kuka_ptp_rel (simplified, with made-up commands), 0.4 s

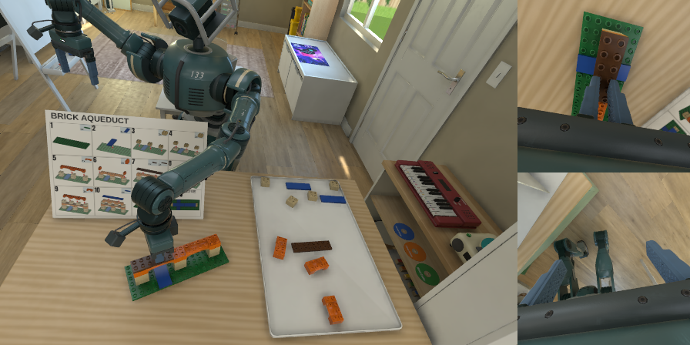R joints 149 47 -116 108 -49 98 -126, 356 -213 1075, 0 0 -100, 0 -100 0, 110. L joints 92 22 -80 29 -98 96 -29, 642 312 887, 1 -1 -100, -58 -81 0, 13. Torso joints 267. Base. Camera 923 599 1526, -72 -22 -66, -42 89 17

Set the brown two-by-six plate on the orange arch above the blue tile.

R: PTP_REL {A1 0.55, A2 0.80, A3 0.08, A4 0.70, A5 0.04, A6 0.18, A7 0.15}
L: PTP_REL {A1 3.97, A2 -4.32, A3 -0.08, A4 -7.64, A5 -0.08, A6 2.38, A7 -3.19}
